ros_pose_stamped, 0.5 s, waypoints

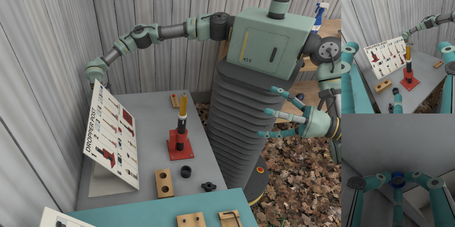R 473 -624 26, 8 4 -100, 33 94 7, 28, tips 0 -23 146, 18 10 146, -20 11 146. L 438 130 385, 13 -99 -7, -91 -15 39, 142, tips 0 82 147, 71 -41 147, -71 -41 147. Base. Camera 1009 160 799, -63 -41 -66, -56 83 3
right_pose: {position: {x: 0.4726, y: -0.6245, z: 0.0264}, orientation: {x: 0.167, y: 0.985, z: 0.028, w: 0.037}}
right_gripper: {position: 0.0282}
right_thumb: {thumb_x: 0.0000, thumb_y: -0.0229, thumb_z: 0.1463}
right_index: {index_x: 0.0182, index_y: 0.0102, index_z: 0.1464}
right_middle: {middle_x: -0.0195, middle_y: 0.0111, middle_z: 0.1464}
left_pose: {position: {x: 0.4380, y: 0.1303, z: 0.3848}, orientation: {x: 0.636, y: -0.362, z: 0.411, w: 0.544}}
left_gripper: {position: 0.1421}
left_thumb: {thumb_x: 0.0000, thumb_y: 0.0820, thumb_z: 0.1466}
left_index: {index_x: 0.0711, index_y: -0.0410, index_z: 0.1465}
left_middle: {middle_x: -0.0711, middle_y: -0.0410, middle_z: 0.1465}
base: {forward: 0.0000, left: 0.0000, turn_left: 0.000}

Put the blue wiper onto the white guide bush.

right_pose: {position: {x: 0.3646, y: -0.6074, z: 0.1792}, orientation: {x: 0.119, y: 0.988, z: -0.058, w: 0.074}}
right_gripper: {position: 0.0133}
right_thumb: {thumb_x: 0.0000, thumb_y: -0.0192, thumb_z: 0.1449}
right_index: {index_x: 0.0135, index_y: 0.0074, index_z: 0.1445}
right_middle: {middle_x: -0.0143, middle_y: 0.0078, middle_z: 0.1442}
left_pose: {position: {x: 0.4373, y: 0.1305, z: 0.3851}, orientation: {x: 0.636, y: -0.362, z: 0.411, w: 0.544}}
base: {forward: 0.0001, left: 0.0000, turn_left: 0.000}
